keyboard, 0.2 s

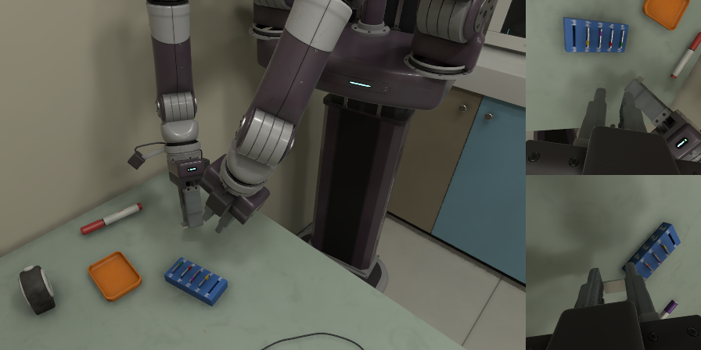R -142 545 556, 9 90 -42, 44 -42 -80, 29. L -80 471 480, -37 90 24, -74 -44 51, 20. Camera 614, 0 62 79, 100 0 0

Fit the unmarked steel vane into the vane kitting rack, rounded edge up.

R> d1 r4 s4 k5 q10 j2 x10 L> a2 w2 j1
